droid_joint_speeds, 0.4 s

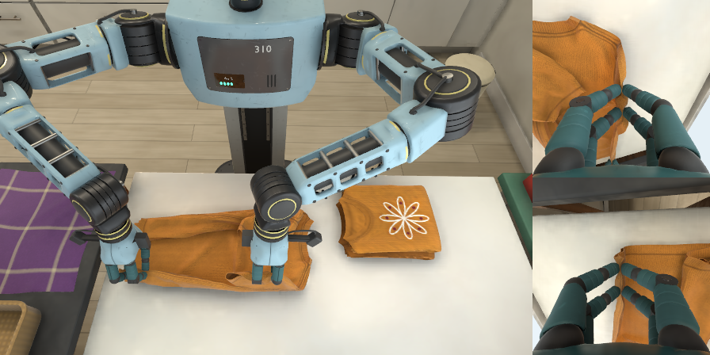R joints 108 54 -118 110 -97 66 57, 507 -229 54, 25 0 -97, -97 0 -25, 0, tips 19 -9 129, 19 6 127, -19 7 128, -19 -9 128. L joints 106 26 -108 98 -91 68 74, 517 47 93, 26 -7 -96, 96 3 26, 0, tips 19 8 132, 19 -7 132, -19 -6 131, -19 9 132. Torso joints 595. Base. Camera 715 58 749, -54 -2 -84, -2 100 -1

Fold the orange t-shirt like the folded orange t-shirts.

[0.10, 0.23, -0.16, 0.44, -0.46, -0.11, 0.37, 1.00, 0.000, 0.000, 0.000, 0.000, 0.000, 0.000, 0.000, 0.000, 0.000, 0.000, 0.000, 0.000, 0.11, 0.15, -0.10, 0.61, -0.41, -0.06, 0.41, 1.00, 0.000, 0.000, 0.000, 0.000, 0.000, 0.000, 0.000, 0.000, 0.000, 0.000, 0.000, 0.000, -0.003, 0.000, 0.000, 0.000]
